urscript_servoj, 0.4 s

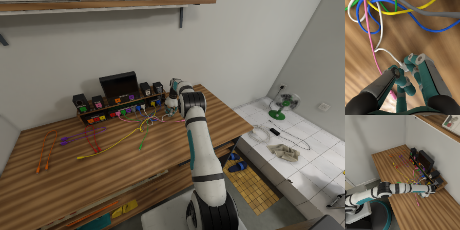R joints 16 59 55 13 71 67, 740 -137 29, -1 23 -97, 3 -97 -23, 26, tips 0 28 100, 19 -6 146, 14 11 151, -14 11 151, -20 -6 147. Torso joints 583. Base. Camera 19 152 735, 67 -30 -68, -41 -91 0
servoj([0.2789, 1.0224, 0.9597, 0.2327, 1.2395, 1.1728])
rq_move(212)
set_thumb([0.000, 0.028, 0.100])
set_index([0.019, -0.006, 0.146])
set_middle([0.014, 0.011, 0.151])
set_ring([-0.014, 0.011, 0.151])
set_little([-0.020, -0.006, 0.147])
set_torso([0.583])
set_base([0.000, 0.000, 0.0000])

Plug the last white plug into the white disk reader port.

rq_move(180)
set_thumb([0.000, 0.028, 0.099])
set_index([0.015, -0.005, 0.146])
set_middle([0.019, 0.025, 0.149])
set_ring([-0.019, 0.025, 0.149])
set_little([-0.016, -0.005, 0.147])
